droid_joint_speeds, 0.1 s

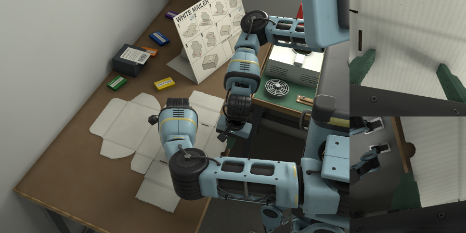R joints 88 18 -110 115 69 -74 13, 293 -35 24, 0 0 -100, 100 -1 0, 0. L joints 86 14 -101 78 -101 73 -113, 473 43 15, 1 0 -100, -1 -100 0, 99. Torso joints 509. Base. Camera 212 701 1015, 24 -60 -76, -92 -39 1

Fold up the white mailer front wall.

[-0.02, 0.00, -0.02, -0.01, -0.03, 0.02, 0.01, 1.00, 0.00, 0.00, 0.00, -0.01, 0.00, 0.00, 0.00, 0.09, 0.000, 0.000, 0.000, 0.00]
